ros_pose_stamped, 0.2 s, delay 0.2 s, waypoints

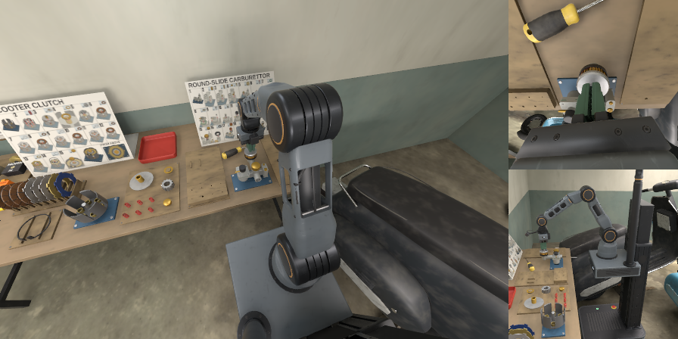R 510 10 114, 0 0 -100, 13 -99 0, 2. Base. Head -17 54. Camera 10 145 650, 57 -17 -80, -29 -96 0
pose: {position: {x: 0.5097, y: 0.0101, z: 0.1142}, orientation: {x: -0.998, y: -0.063, z: -0.002, w: 0.002}}
gripper: {position: 0.0023}
base: {forward: 0.0000, left: 0.0000, turn_left: 0.000}
head: {pan: -0.295, tilt: 0.935}

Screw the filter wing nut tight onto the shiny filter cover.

pose: {position: {x: 0.5092, y: 0.0103, z: 0.1142}, orientation: {x: -0.992, y: 0.128, z: -0.002, w: 0.002}}
gripper: {position: 0.0003}
base: {forward: 0.0001, left: 0.0000, turn_left: -0.001}
